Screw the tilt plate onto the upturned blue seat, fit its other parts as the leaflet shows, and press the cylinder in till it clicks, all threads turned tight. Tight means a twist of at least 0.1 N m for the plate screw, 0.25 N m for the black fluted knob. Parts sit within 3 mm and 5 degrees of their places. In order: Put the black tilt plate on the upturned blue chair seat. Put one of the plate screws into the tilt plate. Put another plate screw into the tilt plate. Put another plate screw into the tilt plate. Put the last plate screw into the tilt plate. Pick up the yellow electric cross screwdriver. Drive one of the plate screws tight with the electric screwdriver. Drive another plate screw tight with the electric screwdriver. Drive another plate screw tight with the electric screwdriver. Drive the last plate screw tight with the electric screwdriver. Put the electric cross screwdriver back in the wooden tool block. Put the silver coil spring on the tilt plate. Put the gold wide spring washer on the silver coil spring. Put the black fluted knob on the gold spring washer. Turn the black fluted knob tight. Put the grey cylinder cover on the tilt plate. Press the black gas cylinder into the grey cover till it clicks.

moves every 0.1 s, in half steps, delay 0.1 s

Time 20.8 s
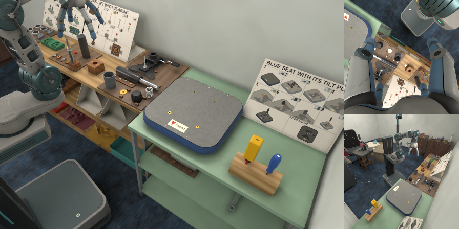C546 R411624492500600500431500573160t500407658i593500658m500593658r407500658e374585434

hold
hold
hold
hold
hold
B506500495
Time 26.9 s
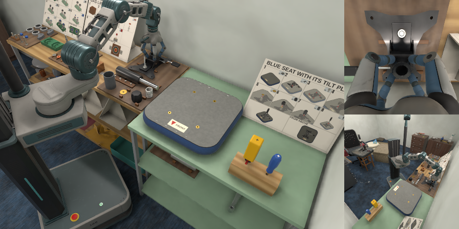C546 R478711577500600500482500598052t500465658i536500657m500536657r464500657e442619520

Rt500506500i495500500m500495500r505500500
Rt500503500i495500500m500495500r505500500
Rt500500499i499500500m500495500r505500500
Rt500503499i498500500m500498500r501500500
Rt500515494i481500492m500482492r518500492
Rt500526488i464500481m500466481r534500481
Rt500533482i454500470m500455470r544500471
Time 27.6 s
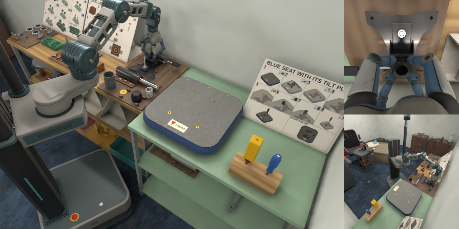C546 R478711577500600500482500598043t500469658i532500658m500531658r470500658e442619520

Rm500456471
Ri456500471
hold
Rt500531483
hold
R500486500
R500464500
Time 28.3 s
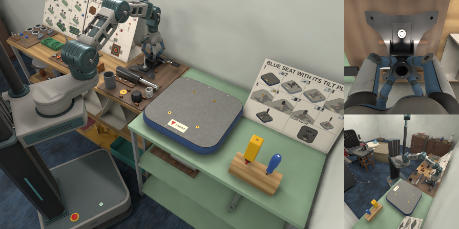C546 R478711577500600500482500598040t500471657i530500657m500530657r471500657e442619520

R500434500
R499406498
R509402476
R526422443
R539450412
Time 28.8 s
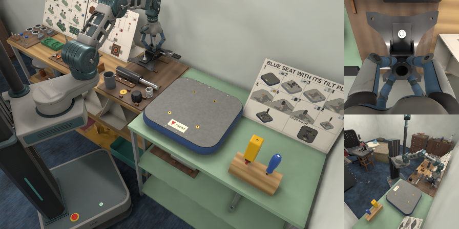C546 R479695575500600501481499598040t500471657i530500657m500530657r471500657e441612517

R544468400
R542476401
R543480403
R544482402
R544484400
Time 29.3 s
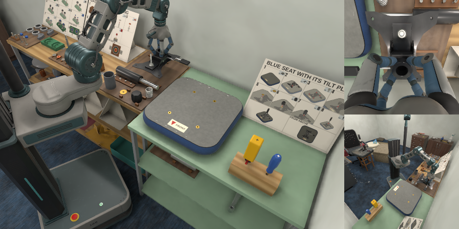C546 R491689549500600501482499598040t500471657i530500657m500530657r471500657e445600499

R541484403
R540486401
R543488403
R544490400
R544490400
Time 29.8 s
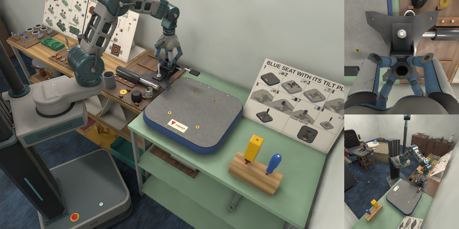C546 R502688524500600501481499598040t500471657i530500657m500530657r471500657e449594484

R544490400
R544492402
R542494401
R542494401
R543494403
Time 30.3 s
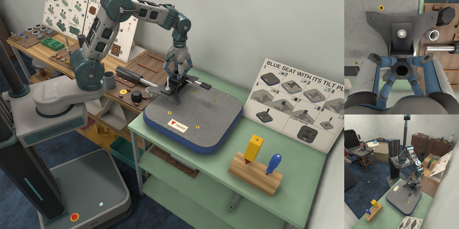C546 R513688500500600501481499598040t500471657i530500657m500530657r471500657e455592469

R544494402
R544496402
R539498406
R536500415
R531504427
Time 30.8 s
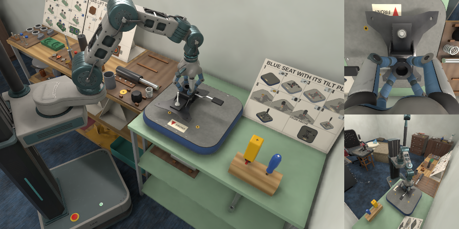C546 R525689472500600501482499598040t500471657i530500657m500530657r471500657e461594456

R526508442
R517506461
R507498483497502499500
hold
hold
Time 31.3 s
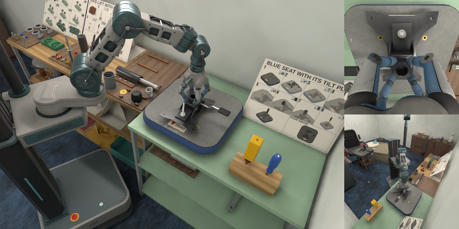C546 R531692461500600500482500598040t500471657i530500657m500530657r471500657e466597450

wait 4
R498490501
hold
hold
Rt500530484i456499471m501456471r542499472
Ri456499471m501456471r542499472
R499490503i456499471m501456471r542499472
R509488516i456499471m501456471r542499472
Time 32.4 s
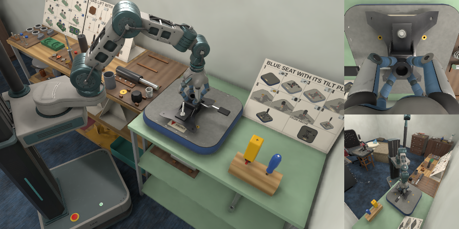C546 R530692461500600500482500598040t500470657i530500657m500530657r471500657e465597450

R519486534496500501500i456499471m501456471r542499472
R527492544i456499471m501456471r542499472
R524504543i456499471m501456470r542499472
R519516532497498499500i456499471m501456470r542499472
R512524519i456499470m501456470r542499472
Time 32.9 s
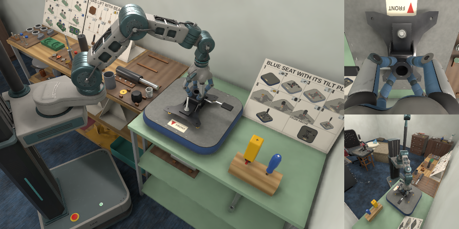C546 R536693470499600499482501598040t500470657i530500657m500530657r471500657e470601456

R506526511498500501500i456499471m501456471r542499472
R501520504i456499471m501456471r542499472
R498508501i456498470m501456470r542498471
R497496499497500499500i456498470m501456470r542498471
Ri456498470m501456470r542498472
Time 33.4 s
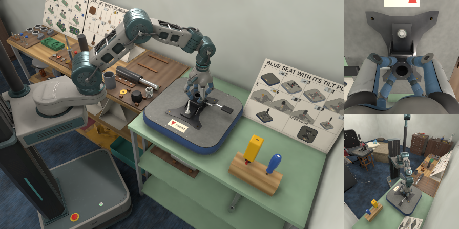C546 R537700472499600498482501598040t500470657i530500657m500530657r471500657e473606458

Ri456498470m501456470r542498472
Ri456498470m501456470r542498472
R498494501i456498470m501456470r542498472
R498496501i456498470m501456470r542498472
R498504501500500500500t500516493i475499488m501475488r524499488
Rt500501500i499500500m500501500r499500500
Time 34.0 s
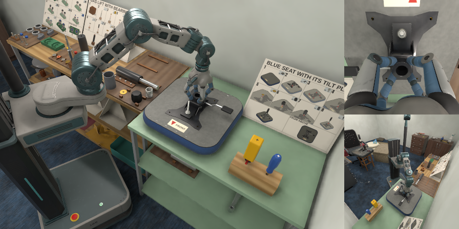C546 R537700472499600498482502598040t500470657i531500657m500530657r471500657e473606458

Rt500498500i502500500m500502500r498500500
R500502500t500496500i504500500m500504500r496500500
Rt500490500i510500500m500510500r490500500
R498502501t500487500i512500500m500513500r487500500
Rt500491500i508500500m500510500r490500500
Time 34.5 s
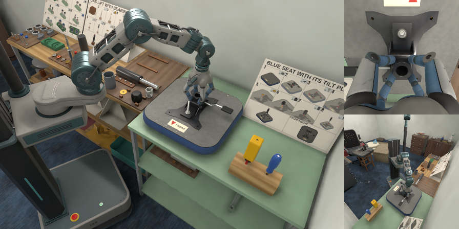C546 R537700472499600498482502598055t500463657i538500658m500536657r464500657e473606458

R499500498t500497500m500507500r495500500
Rm500504500
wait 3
Rm500500501
hold
R501502502m500499501
hold
Rm500499500
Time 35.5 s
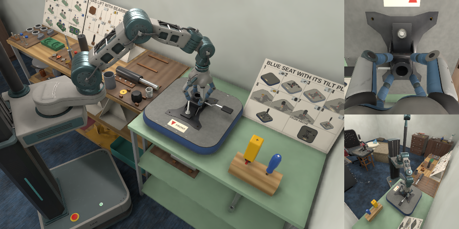C546 R537700472499600498482502598068t500457657i543500658m500544658r457500657e473606458

Rm500499500
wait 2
R501472497m500499500
R500440500
R489412506500496500500
R476406516500492500500
R446422536500486500500
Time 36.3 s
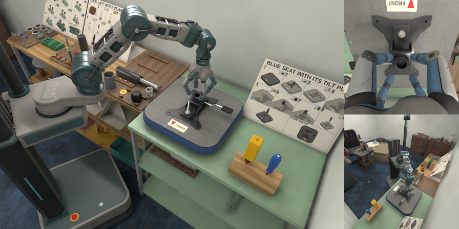C546 R537690472500600498481502598067t500457657i543500658m500543658r457500657e470602458

R416446554498482501500
R397468566499478503500
R392484570501478502500
R393494565501480502500
R393498565499480503500
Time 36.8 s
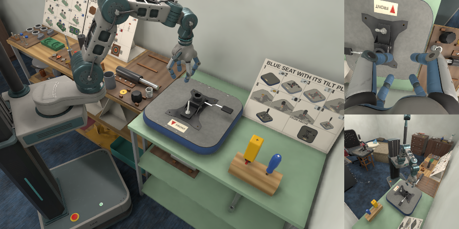C546 R518677484500600498467502594067t500457658i543500658m500543658r457500657e452589461

R397502564499480503500
R400506563501480502500
R413508555501482502500
R423508548501486502500
R437506541500488500500
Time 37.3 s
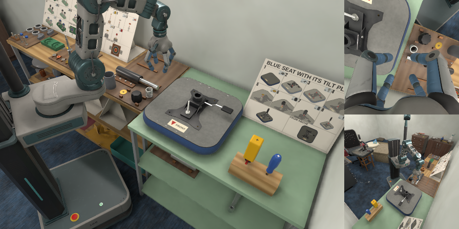C546 R491677501501600498451502587067t500457657i543500658m500543658r457500657e436583464

R450506533500490500500
R471504520
R491502505501498502500
hold
hold
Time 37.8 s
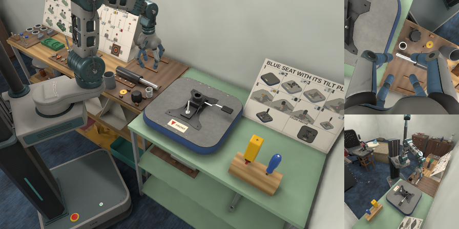C546 R478678509501600498444502583067t500457657i543500658m500543658r457500657e431582466

hold
B500500498
B497500492
B494500482
B491500472
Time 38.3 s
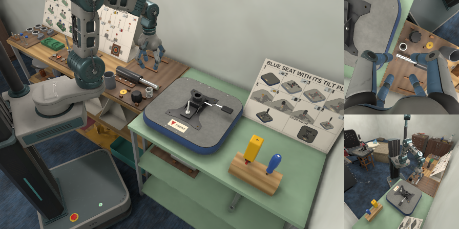C546 R479679507500600498445502583067t500457657i543500658m500543658r457500657e431582465

B488500463
B485501455
R499498498 B483501447
B481501441
B479501436
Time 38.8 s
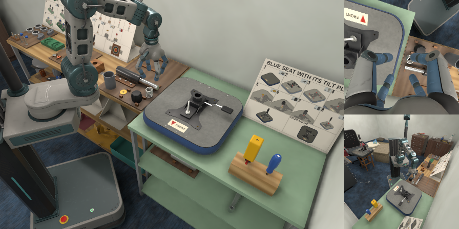C546 R483678487500600498457502590067t500457658i543500658m500543658r457500657e429582452

R499500498 B477502430
B475502426
B474502424
B474502422
B474502420
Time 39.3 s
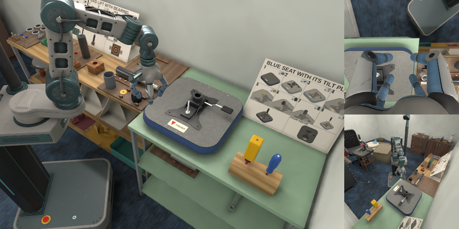C546 R481678445500600498486502599067t500457657i543500658m500543658r457500657e420582430

B474502421
B474502422
B475502424
B476502428
B477502433
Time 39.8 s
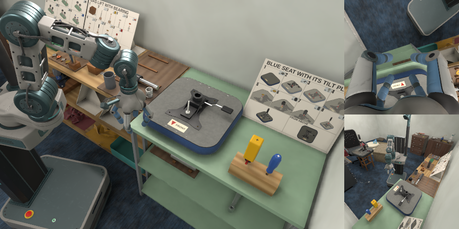C546 R466678406499600499516501599067t500457657i543500658m500543658r457500657e404582410

B479501439
B482501446
R503500501 B485501452
B487501459
B489501468
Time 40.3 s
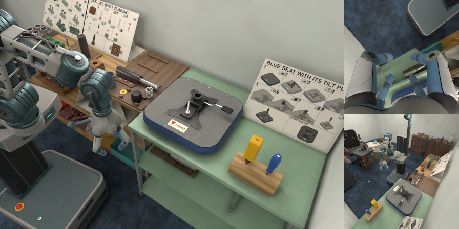C546 R449678382499600499537501593067t500457658i543500658m500543658r457500657e388582398

R501500502 B492501477
B496501486
B501500494
R501500502 B509500492
B520500482
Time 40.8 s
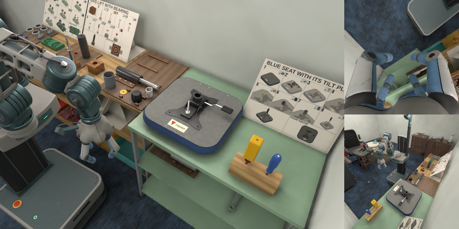C546 R444678376499600499542501591067t500457657i543500658m500543658r457500657e382582395

R503502497 B532500468
R503502495 B543499456
R501502496 B551498448
B558497444
R499500498 B562496441
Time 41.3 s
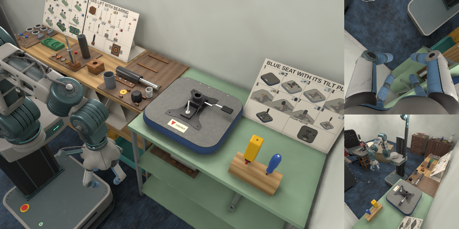C546 R453678352499600499552502585067t500457657i543500658m500543658r457500657e394582378

B564496441
B563496443
B559496447
B552497453
B544498462
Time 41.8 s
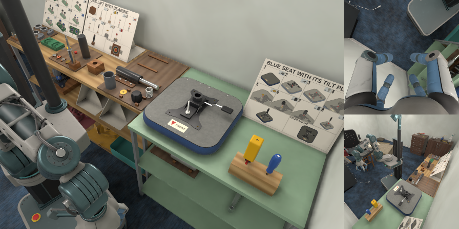C546 R461678302498600499571502571067t500457658i543500658m500543658r457500657e408582345

B534498471
B522499481
R499498503 B510499494
R500498506 B503499504
B501499509
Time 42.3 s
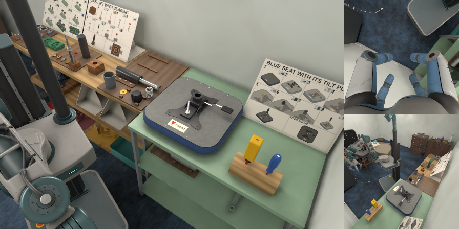C546 R461678285498600500576501565067t500457658i543500658m500543658r457500657e413582328

B502499515
B504499521
R503500501 B505499528
B506499534
B508499539
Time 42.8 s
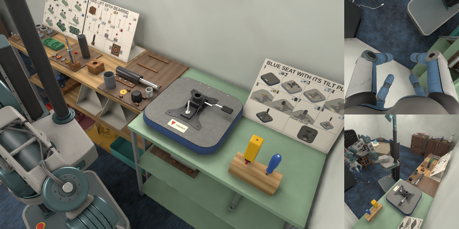C546 R470678291499600499571501571067t500457658i543500658m500543658r457500657e418582330

B509499544
B510500550
B511500556
B512500561
B513500566
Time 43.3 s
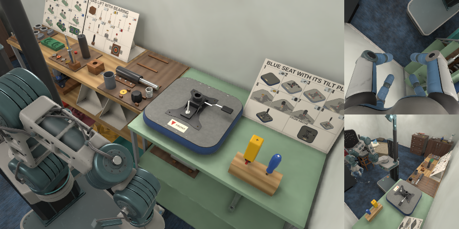C546 R487678304499600499559501581067t500457658i543500658m500543658r457500657e430582334

R501500502 B514500571
B514500575
B515500578
B516501581
B517501585
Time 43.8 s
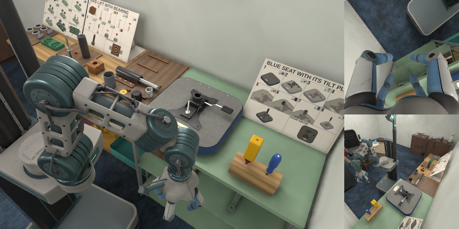C546 R511678334499600499534502594067t500457658i543500658m500543658r457500657e447582345

B517501587
B517501588
B517501590
B518501590
B518501591
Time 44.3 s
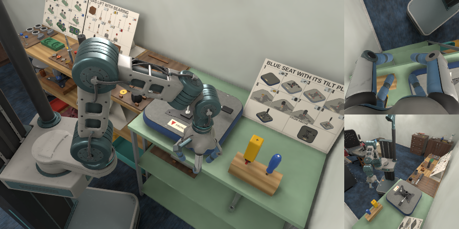C546 R527678373499600498503502600067t500457658i543500658m500543658r457500657e462582364

B518501591
B517501590
B517501588
B517502586
B517501584
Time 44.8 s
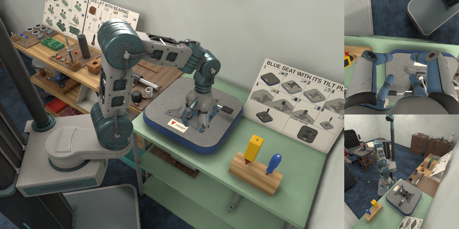C546 R530678416500600498471502596067t500457658i543500658m500543658r457500657e471582387

B516501581
B515501578
B515501575
B514501570
B513501565
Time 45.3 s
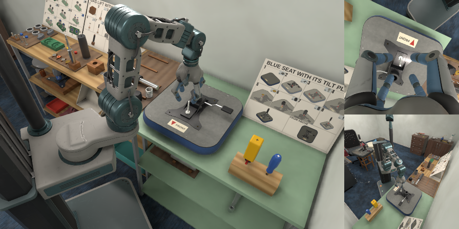C546 R523678450500600498447502585067t500457658i543500658m500543658r457500657e473582409

B512501560
B512501555
B510501550
B509501544
R499498498 B508501538
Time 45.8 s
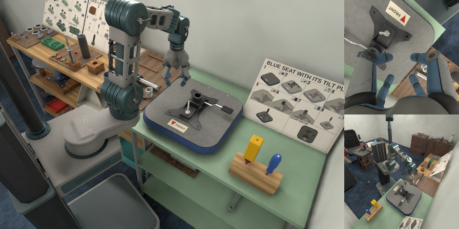C546 R508679479501600498429502570067t500457658i543500658m500543658r457500657e470582426

B507501531
R502500499 B505501525
B504501519
B503500513
R502500499 B502500506
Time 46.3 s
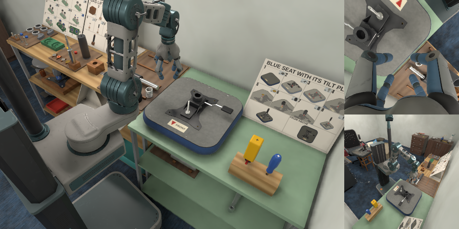C546 R501678489501600498422502563067t500457657i543500658m500543658r457500657e467582434

R501500497
hold
hold
hold
R481508519500508500500t500488500i512500500m500512500r488500500 B500500500
R460518538500518500500t500485500i515500500m500515500r485500500
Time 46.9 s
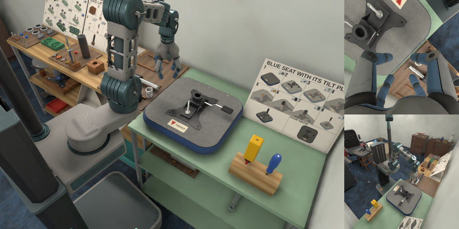C546 R500678490501600499422502562067t500457658i543500658m500543658r457500657e467582435

R438526557500524500500
R430530564502528499500r493500500
R424534570502532499500
R419536576502536499500
R416536579502536499500
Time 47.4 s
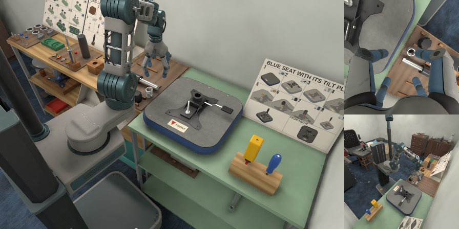C546 R485685504501600499438501578096t500442657i558500658m500557658r442500657e462584447

R415536577502534499500
R420536572503532501500
R426534570503532501500
R433530561503528501500
R440524555502524499500
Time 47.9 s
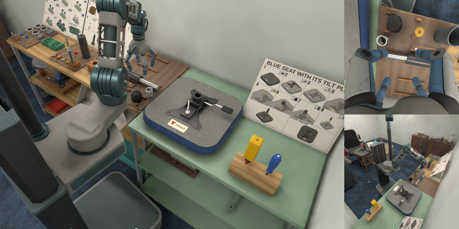C546 R463695525500600499465501594097t500442657i558500658m500558658r442500657e452590466

R451520545502520499500
R461516535502516499500
R478510522503510501500
hold
hold
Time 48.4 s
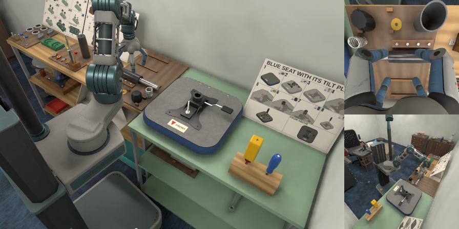C546 R451700535500600500482500598097t500442657i558500658m500558658r442500657e446595475

hold
hold
hold
hold
R501500497
hold
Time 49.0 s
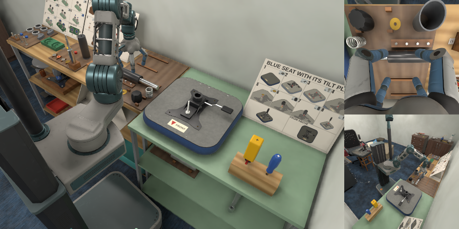C546 R451700535500600500482500598097t500442657i558500658m500558658r442500657e446595475

hold
hold
R500532500
R502564499500498500500
R502578499
R500574500
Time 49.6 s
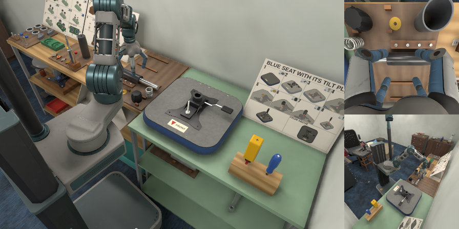C546 R451706535500600500481500598097t500442657i558500658m500558658r442500657e446598478

R499562498
R500548500
R500526500
hold
hold
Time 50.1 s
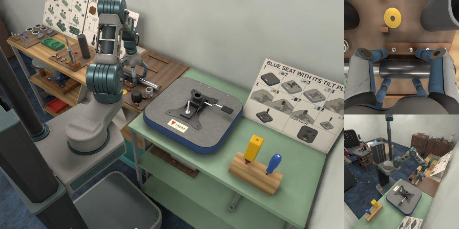C546 R452721535500600500481500598097t500442657i558500658m500558658r442500657e447605485

Rt500505500i495500500m500495500r505500500
hold
Rt500505500i495500500m500495500r505500500
Rt500505500i495500500m500495500r505500500
Rt500505500i495500500m500495500r505500500
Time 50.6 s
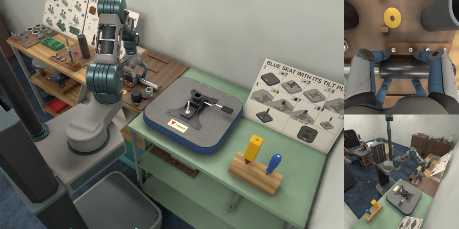C546 R451721535500600500481500598088t500447658i554500658m500554658r446500657e447604485

Rt500505500i495500500m500495500r505500500
Rt500505500i495500500m500495500r505500500
Rt500505500i495500500m500495500r505500500
Rt500499500i495500500m500495500r505500500
Ri494500500m500499500r505500500
Rt500506498i492500498m500492498r508500498
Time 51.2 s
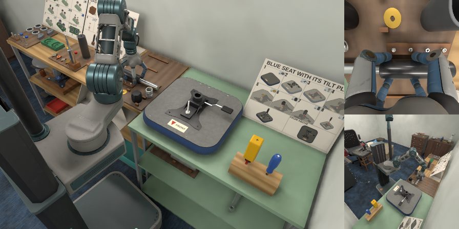C546 R451721535500600500481500598075t500452658i546500658m500546658r454500657e447604485

Rt500520495i473500491m500473491r526500492
Rt500531489i457500480m500457480r542500481
Rt500532487i452500476m500453476r547500477
hold
Ri454500477m500454477r545500477
Rt500530488
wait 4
R500496500
hold
hold
R500476500
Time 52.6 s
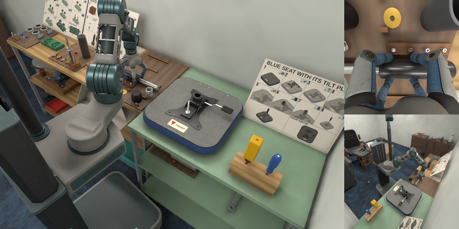C546 R451721535500600500481500598067t500457656i543500657m500543657r458500657e447604485

R501452502
R502430506
R507422510
R515462522
R520512529500502500500
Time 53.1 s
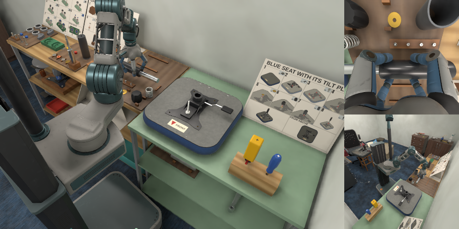C546 R452708537500600501481499598067t500457656i543500657m500543657r458500657e447599480

R513546521
R505546509
R500536500
R500532500t500523492i464501485m500464485r536501485
R500518500t500508498i487500497m500487497r513500497
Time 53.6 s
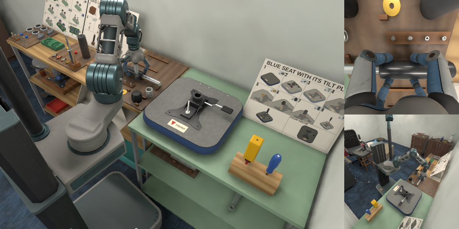C546 R455718541500600500482500598067t500457656i543500657m500543657r458500657e448606486

Rt500499500i501500500m500501500r499500500
Rt500497500i503500500m500503500r497500500
Rt500496500i505500500m500505500r495500500
Rt500486501i514500500m500514500r485500500
Rt500485501i516500500m500515500r484500500
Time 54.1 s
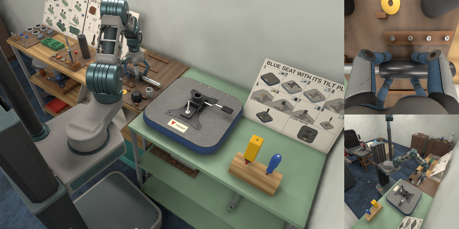C546 R455721541500600500482500598077t500452656i547500657m500548657r453500657e449608487

Rt500490501i510500500m500510500r489500500
Rt500498500i503500500m500503500r497500500
Rt500502500
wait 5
R500502500
hold
hold
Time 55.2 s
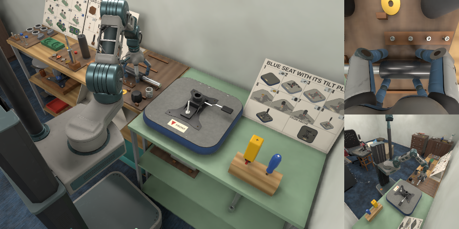C546 R455721541500600500482500598098t500442658i559500657m500559657r441500657e449608487

hold
R500470500
R500440500
R499418498500498500500
R498416492498494501500t500506500i494500500m500494500r506500500
